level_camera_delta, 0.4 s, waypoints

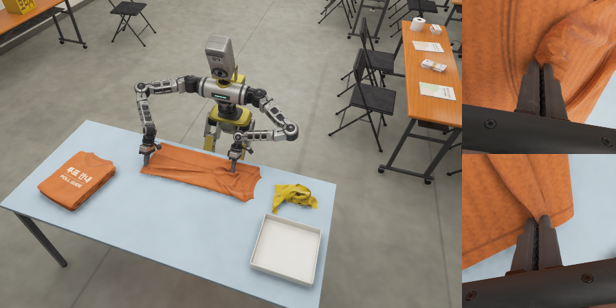R -497 1405 1258, -16 87 -47, -28 -50 -82, 3. L 21 1401 1211, -17 86 -48, -28 -51 -82, 2. Base. Camera 1430, 1 72 69, 100 -1 0

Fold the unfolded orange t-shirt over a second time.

R498494495500500500497 L491480490501500499498 B500500500
